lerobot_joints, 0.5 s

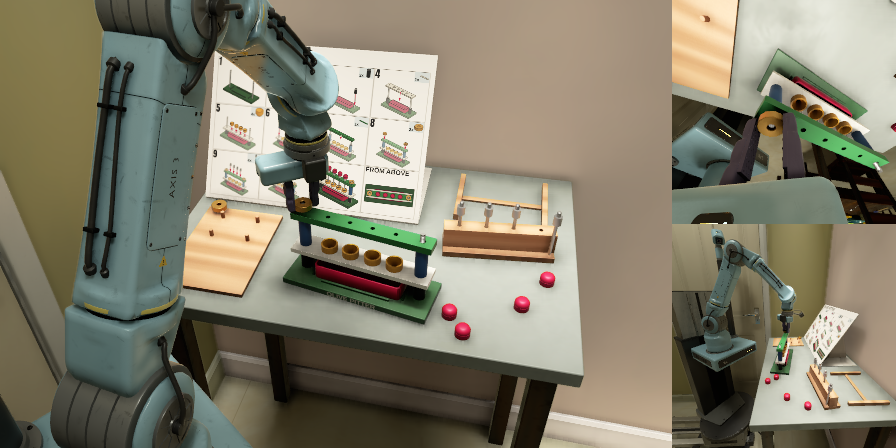R joints -26 23 -1 112 -13 52 123, 466 194 149, 0 0 -100, 93 -37 0, 27. Torso joints 523. Base. Camera -27 -457 736, 50 60 -62, 75 -66 -3
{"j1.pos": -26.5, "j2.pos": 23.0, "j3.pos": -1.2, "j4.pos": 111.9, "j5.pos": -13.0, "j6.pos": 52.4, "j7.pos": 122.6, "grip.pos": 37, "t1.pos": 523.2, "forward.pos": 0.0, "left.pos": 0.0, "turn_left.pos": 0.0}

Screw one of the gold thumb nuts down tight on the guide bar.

{"j1.pos": -35.1, "j2.pos": 22.6, "j3.pos": -12.7, "j4.pos": 113.7, "j5.pos": -6.7, "j6.pos": 51.6, "j7.pos": 159.9, "grip.pos": 24, "t1.pos": 523.0, "forward.pos": 0.0, "left.pos": -0.1, "turn_left.pos": 0.0}
